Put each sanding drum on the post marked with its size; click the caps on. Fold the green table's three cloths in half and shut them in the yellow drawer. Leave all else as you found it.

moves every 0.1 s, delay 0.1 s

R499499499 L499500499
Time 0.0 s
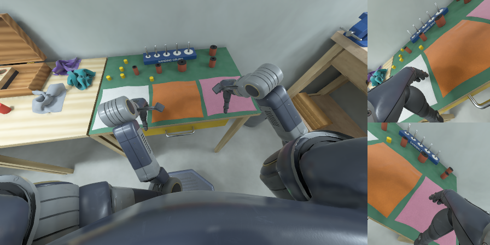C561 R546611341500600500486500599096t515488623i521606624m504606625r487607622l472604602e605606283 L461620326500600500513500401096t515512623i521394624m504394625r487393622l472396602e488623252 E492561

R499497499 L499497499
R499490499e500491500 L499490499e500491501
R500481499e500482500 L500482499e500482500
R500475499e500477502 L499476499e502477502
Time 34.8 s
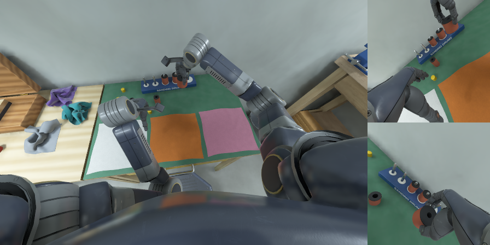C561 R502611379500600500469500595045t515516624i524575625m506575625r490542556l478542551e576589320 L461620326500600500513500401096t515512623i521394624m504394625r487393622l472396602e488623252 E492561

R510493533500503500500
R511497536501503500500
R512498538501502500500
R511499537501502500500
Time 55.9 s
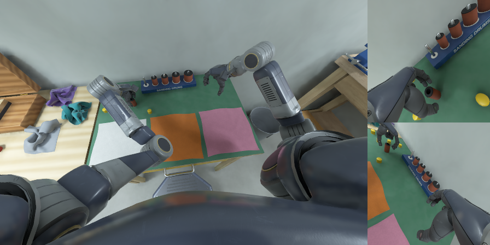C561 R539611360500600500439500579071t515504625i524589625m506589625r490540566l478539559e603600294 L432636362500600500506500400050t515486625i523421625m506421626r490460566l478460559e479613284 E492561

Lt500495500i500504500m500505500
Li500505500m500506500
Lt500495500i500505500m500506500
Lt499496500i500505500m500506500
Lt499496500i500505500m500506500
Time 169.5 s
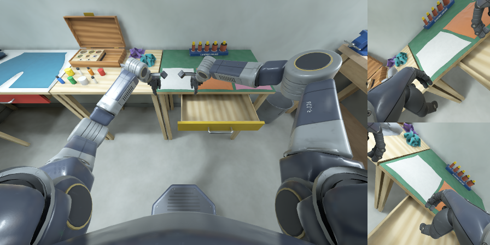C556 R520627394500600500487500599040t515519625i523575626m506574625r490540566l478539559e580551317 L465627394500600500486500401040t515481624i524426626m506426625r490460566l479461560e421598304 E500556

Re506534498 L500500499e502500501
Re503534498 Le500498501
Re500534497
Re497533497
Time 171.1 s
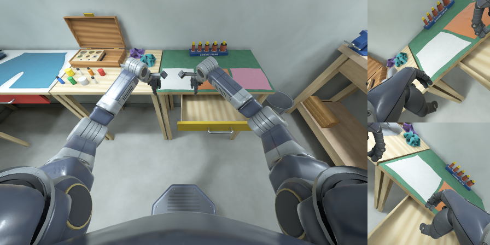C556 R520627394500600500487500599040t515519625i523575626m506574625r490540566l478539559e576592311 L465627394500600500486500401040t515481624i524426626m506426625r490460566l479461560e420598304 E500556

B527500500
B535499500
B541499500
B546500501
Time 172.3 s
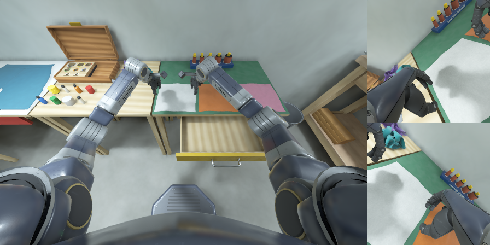C556 R520627393500600500487500599040t515519625i523575626m506574625r490540566l478539559e576592308 L465627393500600500486500401040t515481624i524426626m506426625r490460566l479461560e420598302 E500556

hold
hold
hold
hold
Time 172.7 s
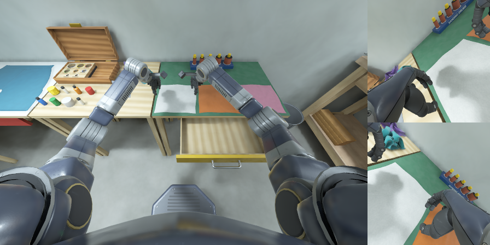C556 R520627394500600500487500599040t515519625i523575626m506574625r490540566l478539559e577592311 L465627394500600500486500401040t515481624i524426626m506426625r490460566l479461560e420598304 E500556

hold
hold
hold
hold
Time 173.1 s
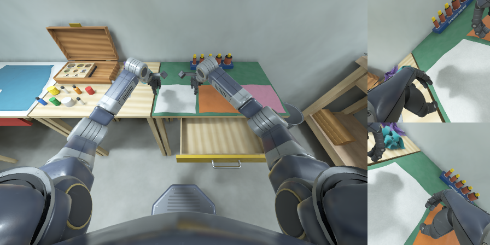C556 R520627394500600500487500599040t515519625i523575626m506574625r490540566l478539559e576592311 L465627394500600500486500401040t515481624i524426626m506426625r490460566l479461560e420598304 E500556

hold
hold
R500502500t500497500i500502500m500503500 L501502500t500502500i500497500m500497500
R499505500500501500500 L501505501500499500500
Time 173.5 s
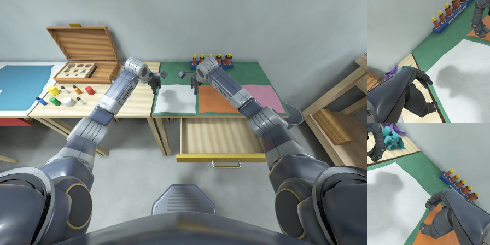C556 R520627394500600500487500599041t515519625i523575626m506574625r490540566l478539559e576592311 L465627394500600500486500401041t515481624i524426626m506426625r490460566l479461560e420598304 E500556

R499508500500502500500m500502500 L501508501
R499510501 L502510501500498500500
R498512502500502500500 L503512502500498500500
R498514502500503500500 L503514503500498500500
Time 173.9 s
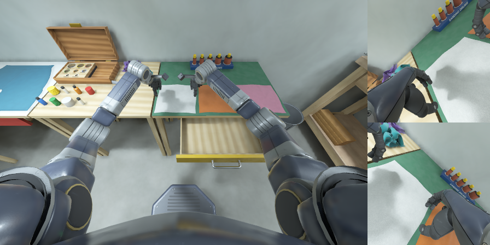C556 R520631395500600500489500599045t515517625i523577626m506577626r490540566l478539559e575594311 L465631395500600500488500401045t515483624i524423626m506423625r490460566l479461560e422599304 E500556

R498515501 L502514503500498500500
R499514501501502500500 L502514503501498500500
R499514501500502500500 L502514502501498500500
R499514501500502500500 L501514501500498500500
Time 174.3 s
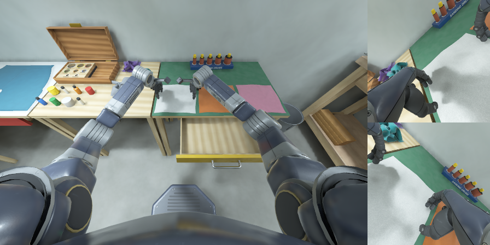C556 R519638396500600500492500600045t515517625i523577626m506577625r490540566l478539559e573596310 L466638397500600500491500400045t515483624i524423626m506423625r490460566l479461560e424601304 E500556

R500512500 L501512500
R500510499 L500509499
R500507498 L500507499
R500505499 L500505499
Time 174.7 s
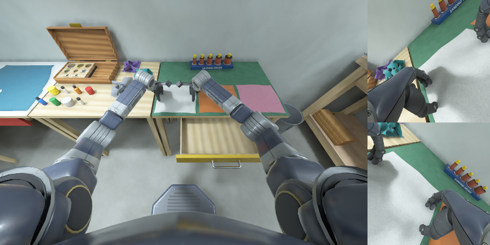C556 R518643397500600500494500600045t515517625i523577626m506577625r490540566l478539559e571598309 L466643398500600500493500400045t515483624i524423626m506423625r490460566l479461560e425603303 E500556

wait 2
Lm500500501
Ri501501499
Rt500506500i501495500m500496500 Lt500495500i500505500m500503501
Rm500495500 Lm500505500
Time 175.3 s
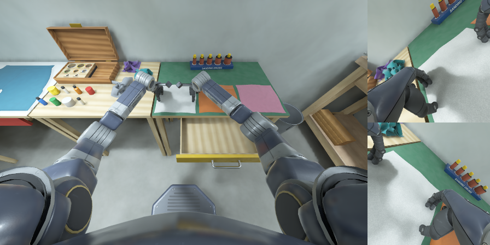C556 R518644397500600500494500600046t515516625i524576625m506576625r490540566l478539559e571598310 L466644398500600500493500400045t515483624i524423626m506423625r490460566l479461560e426603304 E500556

Ri500495500m500495500 Lt500495500i500506500m500505500
Rt500507500i499493500m500495500 Lt500496500i500506500m500506500
Rm500495500 Lt500496500i500506500
Rt500503500i500494500m500495500 Lt500496500i500506500m500501500
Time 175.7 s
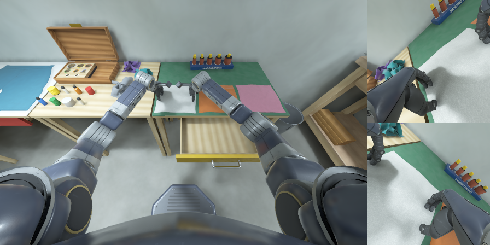C556 R518644397500600500494500600037t515518625i524570626m506571626r490540566l478539559e571598310 L466644398500600501492501400034t515477624i524431626m506426626r490460566l479461560e426603304 E500556

Rt501502499i500493499m500495500 Lt500496500i500506500
Ri500492499m500495500 Lt500496500i500506500
Rm500494499 Lt500495500i500506500
Ri500495500m500494500 Lt500495500i500507500
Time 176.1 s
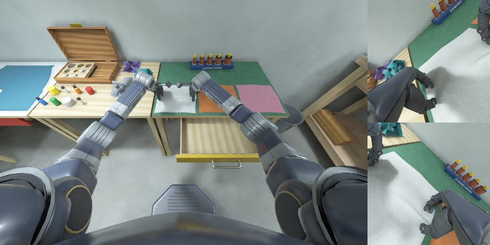C556 R518644397500600500494500600029t515520625i524562625m506566626r490540566l478539559e571598310 L466644398500600501492501400027t515473625i524437626m506426626r490460566l479461560e426603304 E500556

Rt500501500i500496500m500494500 Lt500495500i500508499
Ri500495500m500495500 Lt500496500i500503499
Ri500495500m500499499 Lt500495500
Ri500495500 Lt500495500
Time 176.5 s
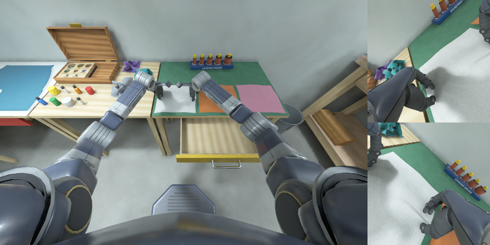C556 R518644397500600500494500600024t515520625i524556625m506562626r490540566l478539559e571598309 L466644398500600501493501400019t515467625i525440626m506426626r490460566l479461560e426603303 E500556

Ri500495500 Lt500495500
Ri500494500 Lt500495500
Ri500494499 Lt500495499
Rt500508499i499496498m500498499 Lt500494499
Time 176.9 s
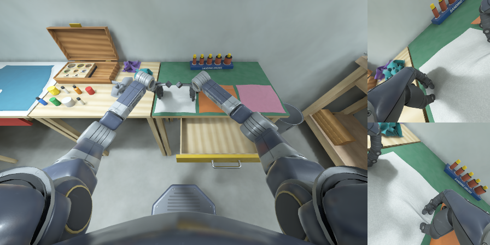C556 R518644397500600500494500600021t515521624i525552626m506562625r490540566l478539559e571598310 L466644398500600500493500400016t515463625i524439626m506426626r490460566l479461560e426603303 E500556

R500501498t501519496i497493496m500493497r500501498l501500499 Lt500494499
Rt502528492i496490495m499488495r500500497l501500497
Rt503527491i497490496m499489496r500500497 Lt500496500
Rt502521492i497490496m499492497r500500497 Lt500496500
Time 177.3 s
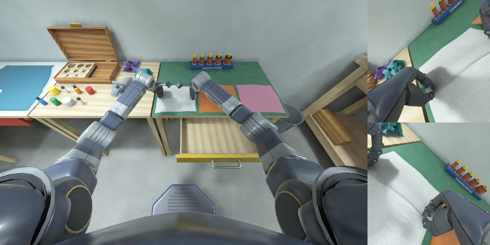C556 R518644397500600500494500600000t515534622i522547624m506553621r490540564l479539557e571598309 L466644398500600500493500400009t515457624i524439626m506426626r490460566l479461560e426603303 E500556

Rt503521492i496488495m500494498r500500497l500500498
Rt503522492i496487494m500494498r500500497l500500498
Rm500493498r500500497l500501498 Lt500498499i499505499m500503499
Rt503524491i495488494m500492497r500500497l501501498 Lt501488494i498510497m500508498r500499498l500499498
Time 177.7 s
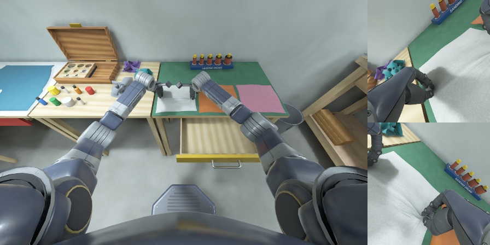C556 R518644397500600500494500600000t515535622i524546624m506551622r490540560l479539555e571598309 L466644398500600501493501400006t515454624i524439626m506427626r490460566l479461560e426603303 E500556

Rl500501498 Lt503479489i497514495m500513496r500500497l501500497
Rr500501498l500501498 Lt503479488i497514494m500512496l501500497
Ri496486493m498492496 Lt503483491r500500497l501499497
Rt504524490l500501499 Lr500500497l501500497
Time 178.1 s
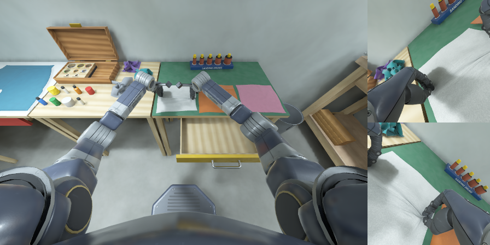C556 R518644397500600500494500600000t514536623i522548625m507550622r490541558l479541552e571598309 L466644398500600500493500400000t514444619i523443625m506437623r490460563l479461557e426603303 E500556

Rr499501499l500501499 Lt501509505i500503501m500500503r500500503l500500503
Rm499491496 Lt501509505
Ri494488494r500501499 Li500504500m500501502
Rr500502499 Li500507499m500504500
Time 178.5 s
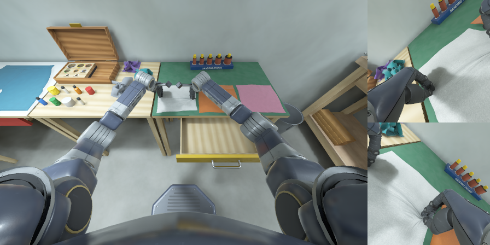C556 R518644397500600500494500600000t514537623i525546624m505550623r490542557l478542551e571598309 L466644398500600500493500400000t513451624i524444626m506437625r490460565l479461559e426603304 E500556

Rt504524490 Li500507499m500505500
L501502498i500504499m500505500
Li499501499m500505500
Rm500491495 Lm500505500
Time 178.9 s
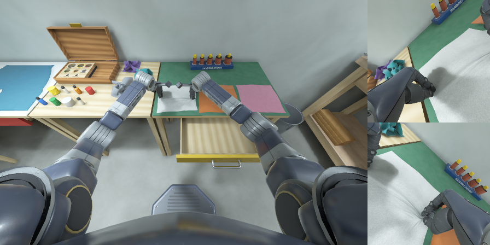C556 R518644397500600500494500600000t514537623i524546624m505550623r490543556l478542551e571598309 L466644398500600500493500400000t514454625i525447626m506442626r490460566l479461559e426603303 E500556

Rt504521492i496491496m500493497 Lt501511500i499494500m500501500
R501499499t502506497i499504500m500506500r500498504l500500502 Lt501515500i501486499m500490500
Rt501487501i500522502m500521502r500496505l501497505 L501501498t501527500i500476498m500479499
R500498499t501479501i499530501m500522502r500498509l501497507 L501500498t501532498i498470496m500473498
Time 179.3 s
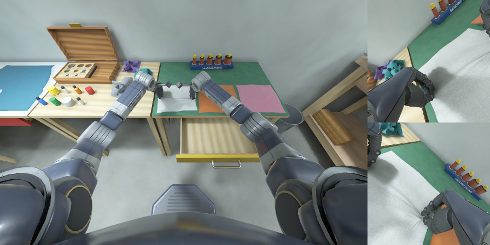C556 R519644397500600500494500600000t514538622i525548625m506553623r490542558l478542552e571598309 L466644398500600500493500400007t515462624i524439625m506440625r490460566l479461559e426603303 E500556

R500497500t500477502m500522502r500499506 L501499498t501530498i498480498m500476498
R500496500t500487501i498523498r500500504l500500504 L500498498t500523497i499496501m500490500
R500496499i499508499r500500502l500500502 L500497499t500510499i501502503m500499501
R500496499t500499500i500502500 L501496499t500486501i501508502m500509501r500500499l500500499
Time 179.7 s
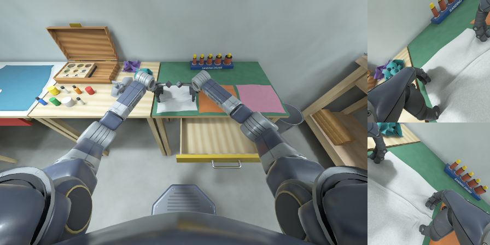C556 R518643397500600500494500600049t515515624i523580625m506578625r490540565l479539559e571598309 L466644397500600500493500400064t516495622i523417624m506414624r490460566l479461559e426603303 E500556

R501497500i501497501 L501496498t501470499i500512500m500514499r500500497l500500497
R501497501501500500500 L501497498501500500500t499497502i500503500m500504501r500500501l500500501
R501497501 L501498499t499503501i500498500m500499501l500500501
R501497501501500500500i500499500 L501498499501500500500t499509501r500500502
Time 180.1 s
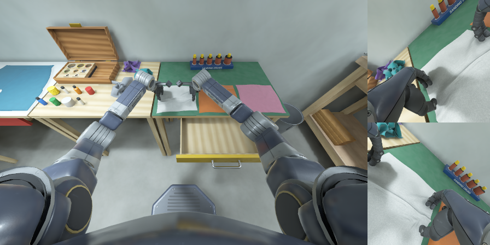C556 R519642397500600501494499600049t515515624i524579625m506579625r490540566l479539560e571597310 L467643397500600501492501400040t515480624i523425625m506424625r490460565l479461559e425603303 E500556

R501498501 L501497498
R501498501501500500500 L501497498501500500500
R500498501 L501497498
R500498501501500500500
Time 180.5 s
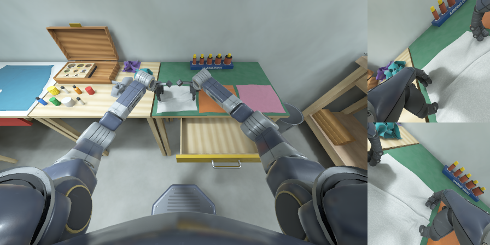C556 R519641398500600502494498600049t515515624i524578625m506579625r490540566l479539560e571597310 L467642397500600502492502400048t515484624i523422625m506422625r490460566l479461559e425603303 E500556

R500498500 L501498499
L501498499501500500500
R501498499
hold
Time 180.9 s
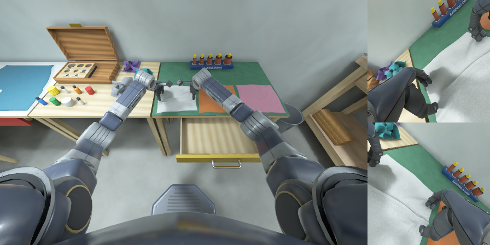C556 R519641399500600502494498600049t515515624i524578625m506579625r490540566l479539560e571597310 L468641397500600503492503400048t515484624i523422625m506422625r490460566l479461559e425603303 E500556

hold
R500500499
hold
R499501499501499500500 L500500497500501500500
R499505499501497500500 L500502494500503500500
R499508499500496500500e501499500 L501505493500503500500
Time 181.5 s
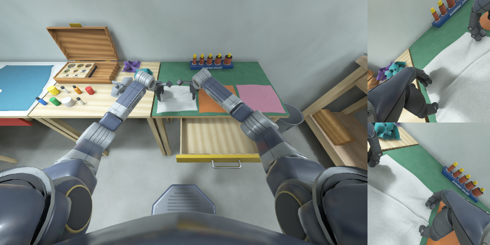C556 R519641399500600503493497600049t515515624i524578625m506579625r490540566l479539560e571597310 L468641397500600503492503400048t515484624i523422625m506422625r490460566l479461559e425604302 E500556

R499508499 L501507496e498501498
R500505499 L500507498
R500503499
hold
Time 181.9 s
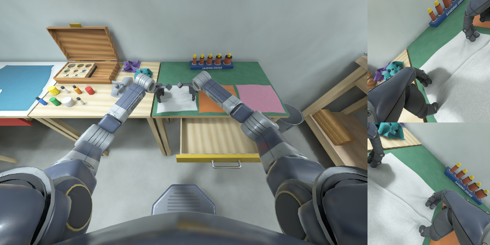C556 R518644399500600503490497599049t515515624i524578625m506579625r490540566l479539560e571597310 L468644395500600503489503401048t515485624i523422625m506422625r490460566l479461559e424605301 E500556

hold
R501503500t500503500i500497500m500497500 L500503500t500497500i500503500m500504500
R501503501501500500500t500505500i500495500m500495500 L500503501t500495500i500505500m500505500
R500502502i500495500m500495500 L500503502501500500500m500505500
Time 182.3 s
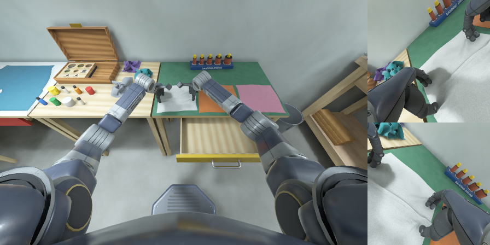C556 R518644400500600503490497599049t515515624i524578625m506578625r490540566l479539560e571597311 L468644396500600502489502401047t515484624i523422625m506422625r490460566l479461559e424604302 E500556

R500503503t500501500i500495500m500495500 L500503503t500495500i500505500m500505500
R501503503501500500500i500495500m500495500 L500503503t500499500i500505500m500505500
R501503503t501501500i500495500m500495500 L500503503501500500500m500505500
R501503503502500501500i500495500m500495500 L500503503502500500500t500498500i500505500m500505500
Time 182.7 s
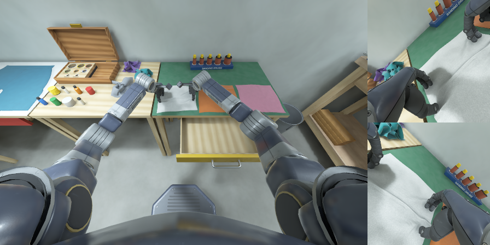C556 R518644401500600503489497599044t514512624i524571625m506571625r490540566l479539560e570597311 L468644397500600503489503401043t515487624i523429625m506429625r490460566l479461559e424604303 E500556

R501503503t500502500i500495500m500495500 L500503503t500498500i500505500m500505500
R501503502502501500500i500495500m500495500 L500503503502500500500m500505500
R501503503t500504500i500495500m500495500 L500503503t500497500i500505500m500505500
R501503503502500500500t500504500i500495500m500495500 L499503503502500500500i500505500m500505500
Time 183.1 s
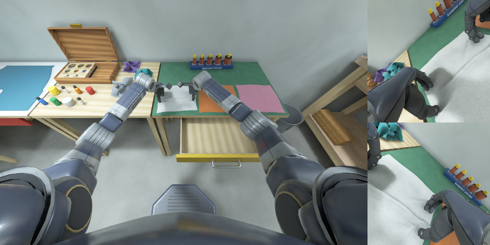C556 R518644402499600505490495599042t515508624i524565625m506565625r490540566l479539560e570597311 L468643398500600504489504401042t515492624i523434625m506435625r490460566l479461559e425604303 E500556

R501503503i500495500m500495500 L499504503503500500500t500496500i500505500m500505500
R501504503502500500500t500505500i500495500m500495500 L499504503t499495500i500505500m500505500
R501504503503500500500i500495500m500495500 L499504503502500500500t499495500i500505500m500505500
R502504503t500506501i500494500m500495500 L499504503503500500500i500505500m500506500
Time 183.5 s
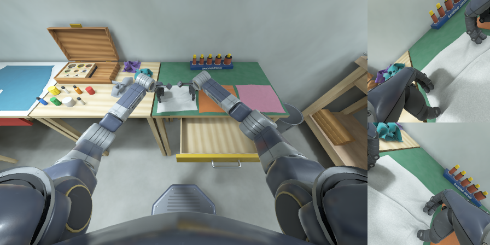C556 R518644404499600506489493599040t515504624i524559626m506559626r490540566l479539560e570596312 L468643399501600506489506401040t516495624i524440625m506442626r490460566l479461559e425604303 E500556

R502504503503501500500t500505501i500494500m500495500 L499504504t499495500i500505500m500506500
R501504504t500505501i500494500m500495500 L499505504503500500500t499495500i500505500m500506500
R501505503502500500500t500504500i500494499m500495500 L499505504i500506500m500506500
Rt500503500i499495498m500494499 Lt499495500i500506499m500505499
